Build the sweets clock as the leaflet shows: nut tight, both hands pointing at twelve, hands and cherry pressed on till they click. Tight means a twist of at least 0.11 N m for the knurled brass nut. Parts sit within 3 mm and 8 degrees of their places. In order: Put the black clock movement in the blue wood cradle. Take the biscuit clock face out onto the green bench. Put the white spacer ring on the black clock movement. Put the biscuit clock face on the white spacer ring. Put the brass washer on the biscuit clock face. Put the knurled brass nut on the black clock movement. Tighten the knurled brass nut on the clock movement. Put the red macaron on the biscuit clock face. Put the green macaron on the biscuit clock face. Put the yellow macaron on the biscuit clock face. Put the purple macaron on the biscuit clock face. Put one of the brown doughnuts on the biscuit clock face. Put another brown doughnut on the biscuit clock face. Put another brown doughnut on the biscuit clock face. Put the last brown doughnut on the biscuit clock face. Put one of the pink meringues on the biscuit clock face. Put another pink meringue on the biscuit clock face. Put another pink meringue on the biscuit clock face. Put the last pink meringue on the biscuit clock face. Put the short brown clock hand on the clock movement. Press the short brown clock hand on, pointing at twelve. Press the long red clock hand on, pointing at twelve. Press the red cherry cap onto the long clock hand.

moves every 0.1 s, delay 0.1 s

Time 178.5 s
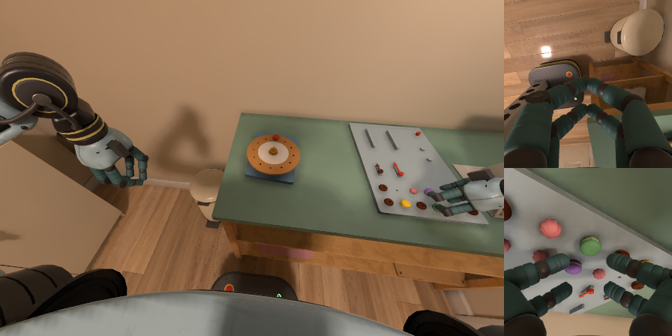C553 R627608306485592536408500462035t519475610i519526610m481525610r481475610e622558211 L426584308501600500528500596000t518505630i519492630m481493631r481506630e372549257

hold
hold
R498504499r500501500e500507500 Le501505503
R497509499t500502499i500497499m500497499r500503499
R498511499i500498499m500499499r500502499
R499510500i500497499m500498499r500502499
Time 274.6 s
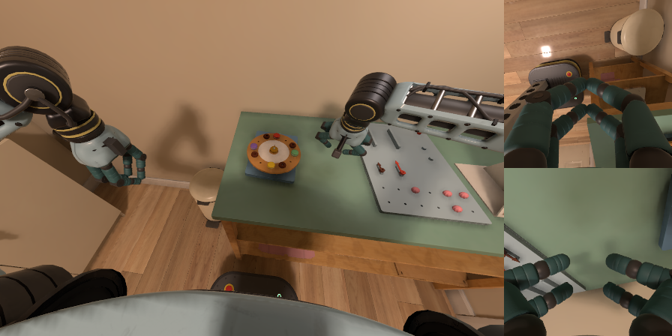C553 R568595343520592534415499553034t519475609i519525609m481524609r481475609e608536273 L426583308501600500528500596000t518505630i519492630m481492630r481505630e372549257

R581500462499493499500
R581501462499492499500
R581501462499492500500
R581503462499493500500
R574509465499494499500
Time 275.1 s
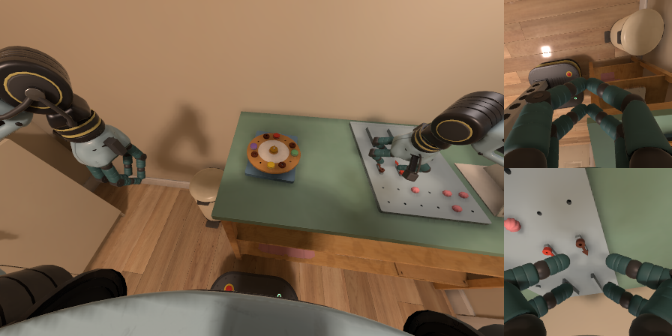C553 R604595327515592536409499542034t519475609i519525609m481524609r481475609e625548237 L426583308501600500528500596000t518505630i519492630m481492630r481505631e372549257

R562519471499496499500
R544524479
R525524487
R511518493
R504511497 Lm500503499
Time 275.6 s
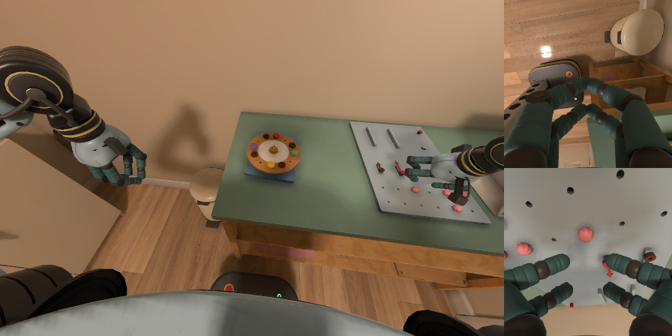C553 R621604319514592536408499538034t519475609i519525609m481524609r481475609e625554224 L426583308501600500527500596000t518505630i519492630m481492630r481505631e372549258

hold
R500501499
Lr500497498
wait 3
R499499500 Lr500497499
hold
hold
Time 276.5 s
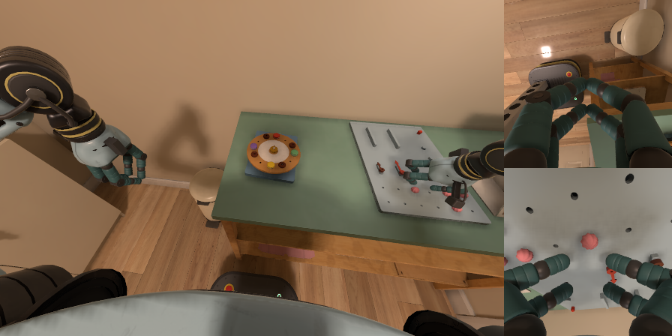C553 R621605319515592536408500539034t519475609i519525609m481524609r481475609e625554224 L426583308501600500528500596000t518505630i519492630m481492630r481505630e372549258

R499499499
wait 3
R499504499501499500500t500501499i500498499m500498499r500502499
R498509499t500504498i500494497m500494497r500506497
R498512498t500502499i500497499m500497499r500503499
R499511498t500504498i500494497m500494497r500506497
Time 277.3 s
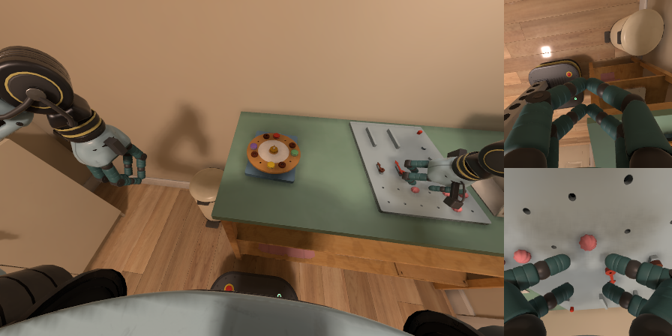C553 R621607319514592536407500538028t519477608i519522608m481521608r481478608e625554224 L426583308501600500528500596000t518505630i519492630m481492630r481506630e372549258

R499508499t500501500i500499500m500499500r500501500 Lm500504499r500496499
R500506499t500503499i500495498m500495498r500505498
Rt500500501i500502502m500503502r500498502 Lm500504498
Lm500504498
Rt500499502
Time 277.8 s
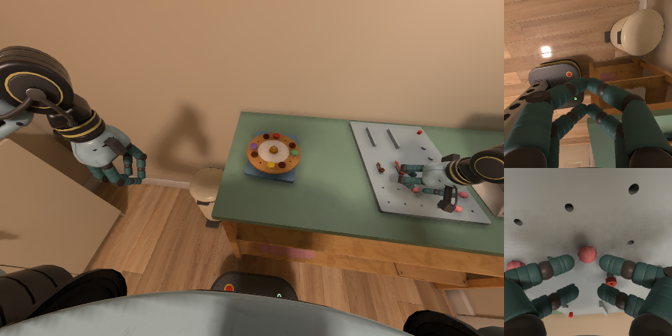C553 R621610319514592536407500538022t519480607i519518607m481518607r481482607e625554224 L426583308501600500528500596000t518505630i519492630m481492631r481505631e372549258

Rt500499501
Rr500499501
hold
Rt500505500i500496500m500496500r500504500 Lt500499499
Rr500505500
Rt500505500i500495500m500496500r500505500
Rt500505500i500496500m500496500r500505500
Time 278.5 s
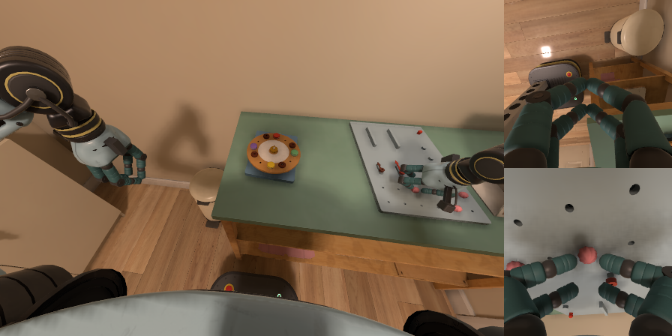C553 R621610319514592536407500538018t519483609i519518609m481518608r481483609e625554224 L426583308501600500528500596000t518505630i519492630m481492630r481505631e372549258

Rt500505500i500496500m500496500r500505500
Rt500505500i500496500m500496500r500505500 Lr500497498
Rt500503500i500496500m500496500r500505500
R499500499t500499500i500500501m500496501r500505501 Lt500498500
Ri500501500m500496500r500505500 Lm500503499
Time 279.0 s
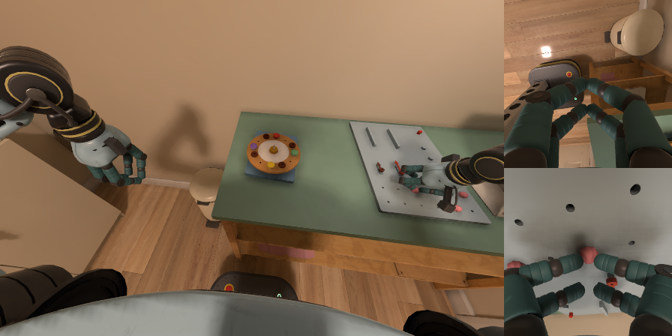C553 R621610319514592536407500538009t519488609i519514609m481512609r481490609e625554224 L426583308501600500528500596000t518505630i519492630m481493630r481506630e372549258

Rm500495501r500505500
Rm500495500r500504500
Rm500495500r500503500 Lt500498499
Rt500501499i500498499m500499499r500501499
Rt500503498i500495498m500497497r500504497
Lt500498499
R500498500
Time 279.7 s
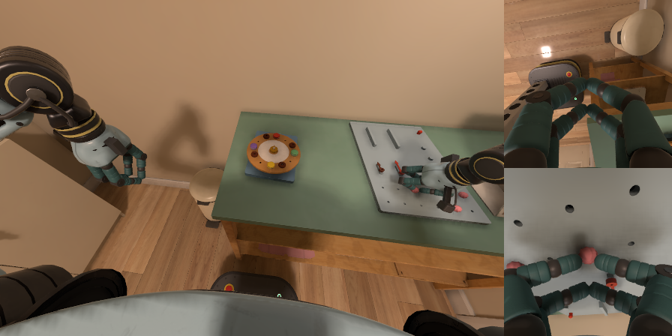C553 R621610319514592536407500538008t519488608i519513608m481508609r481495609e625554224 L426583308501600500528500596000t518505630i519492630m481492630r481506630e372549258

R500497499
R500496499
R500492499t500503499i500497498m500496497r500504497
R499486500i500496498
R492477504500499500500
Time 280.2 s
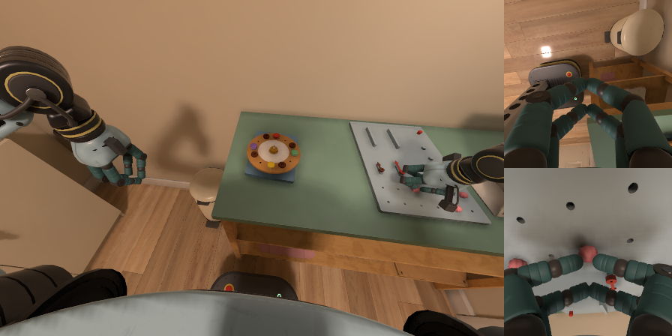C553 R621608319514592536407499538008t519488608i519512609m481507608r481495609e625554224 L426583308501600500528500596000t518505630i519492630m481492630r481506630e372549258

R479467510500498500500m500495497
R463467518500494500500i500495497r500505497
R448473525500490499500
R438484530500487500500t500504498i500494496m500495496r500506496
R433492531500485500500t500503498i500495497m500496497r500504497
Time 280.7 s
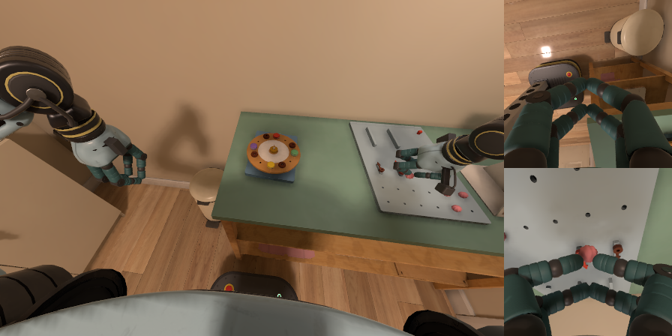C553 R606597327512592537404500529008t519488609i519512609m481507608r481496608e625550234 L426583308501600500528500596000t518505630i519492630m481492630r481506630e372549258

R432497532500484500500i500494496m500494496r500505496e492484551
R431499532501483500500t500504497i500493495r500506495e487482553
R431499532501483501500t500505497i500492495m500492495r500507495
R431499532501483501500t500506496i500491494m500491494r500508494
R431499532500483501500i500490493m500491493r500509493
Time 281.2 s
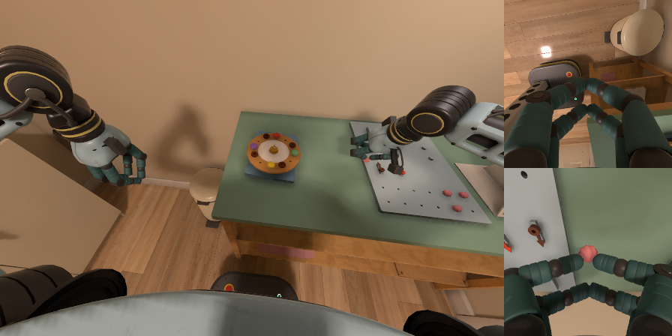C553 R577596340503592539400500507008t519488609i519512609m481507608r481496608e620543256 L426583308501600500528500596000t518505630i519492630m481492630r481506630e372549258

R431500532500482501500t500507495i500489492m500490492r500510492
R431499532501482501500
R431499532501483501500e461495550
R430499532501483501500e457495547 Lr500496499
R431500531501484500500e454498544
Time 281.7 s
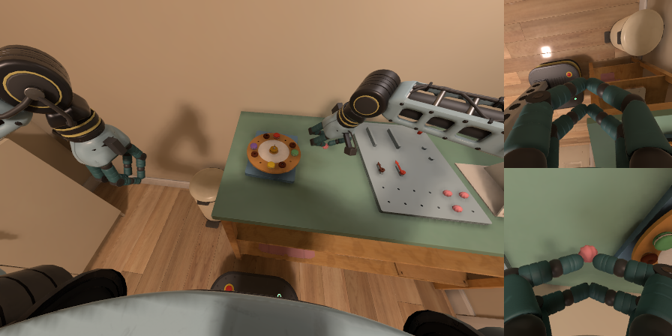C553 R549596354493592538402500482008t519488609i519512609m481506608r481496608e605540278 L426583308501600500528500596000t518505630i519492630m481492630r481506630e372549257

R435500530501486501500e453501539
R442499527502490501500e454501533 Lm500504498
R455501521502494501500
R470503514
R484504507
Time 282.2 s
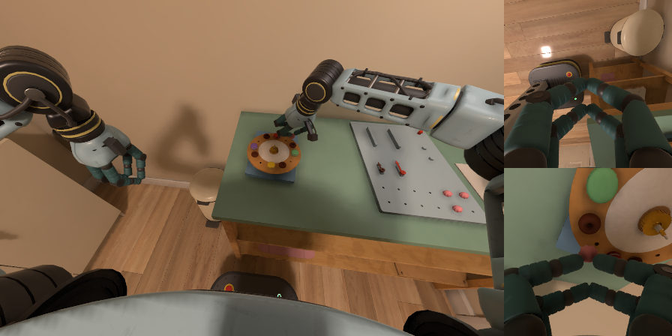C553 R527596364488592537405500469008t519488609i519512609m481506608r481496608e588540290 L426583308501600500528500596000t518505630i519492630m481492630r481505631e372549257

R494503503
Rt500505497i500492495m500493495r500507495
R500500500t500503498i500495496m500496497r500504497
hold
Ri500495497 Lr500497498
hold
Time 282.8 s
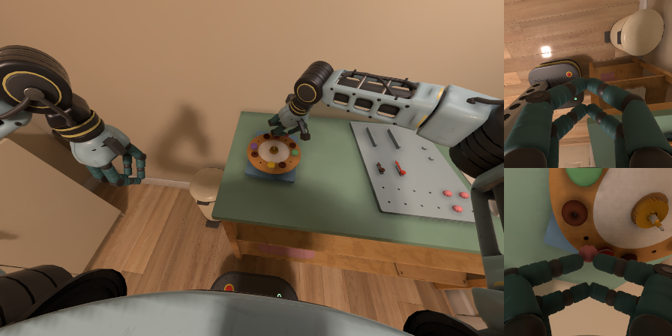C553 R525597365488592538405500469008t519488609i519512609m481507608r481496609e587541291 L426583308501600500528500596000t518505630i519492630m481492630r481505631e372549257

hold
R502499498 Lm500503499
hold
hold
R502500499
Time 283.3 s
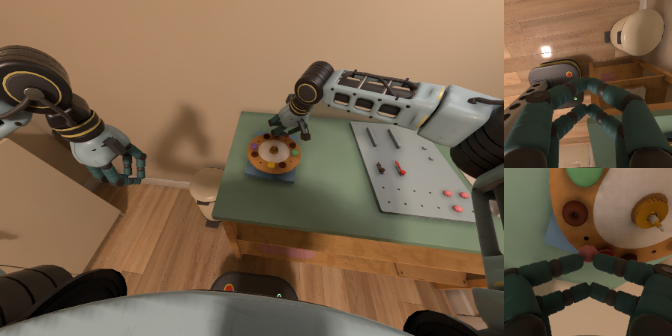C553 R525597365488592538405500469008t519488609i519513609m481507608r481496609e587541291 L426583308501600500528500596000t518505630i519492630m481492630r481506630e372549257

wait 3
R501502499
R502506500
R502508500
R501508500
R501507499
